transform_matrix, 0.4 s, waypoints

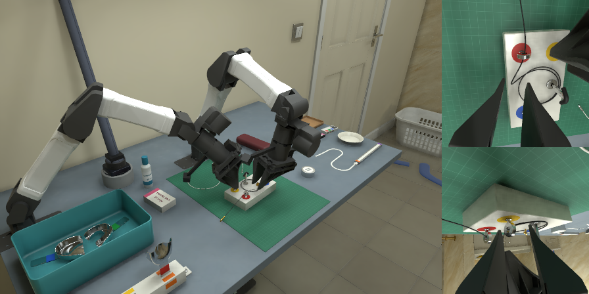R 325 219 51, 44 57 -70, -80 60 -1, 31. L 391 249 70, -17 -12 -98, -97 18 15, 25. Camera 904 -356 617, -65 59 -48, 67 74 0
right matrix: -0.417 -0.797 0.437 0.325 -0.557 0.605 0.570 0.219 -0.718 -0.005 -0.696 0.051; gripper: 0.031
left matrix: -0.160 -0.972 -0.170 0.391 -0.976 0.181 -0.117 0.249 0.145 0.148 -0.978 0.070; gripper: 0.025

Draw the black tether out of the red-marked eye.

right matrix: -0.420 -0.798 0.432 0.325 -0.567 0.603 0.562 0.218 -0.709 -0.009 -0.705 0.042
left matrix: -0.161 -0.974 -0.159 0.389 -0.976 0.181 -0.120 0.248 0.146 0.136 -0.980 0.055
